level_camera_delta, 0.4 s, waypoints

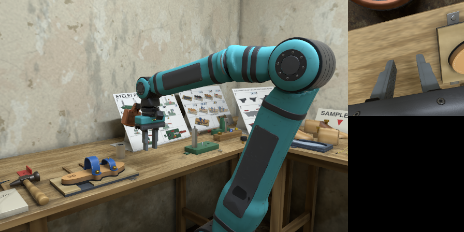R -91 292 1040, -1 100 -1, -75 -1 -66, 32. Camera 386, 0 17 99, 100 0 0

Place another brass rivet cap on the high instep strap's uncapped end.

R628500611501500499500
